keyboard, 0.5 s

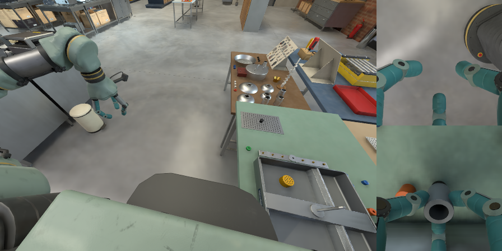R 768 605 -1, 0 100 0, -67 0 -74, 25, tips 0 -22 145, 17 10 146, -18 9 146. L -301 370 377, 0 100 0, 98 0 -20, 46, tips 0 31 147, 27 -16 147, -27 -15 147. Base. Camera 660, 0 78 63, 100 0 0

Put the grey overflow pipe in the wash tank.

R> a38 r60 s24 x15 thumb 0 0 1 L> x1
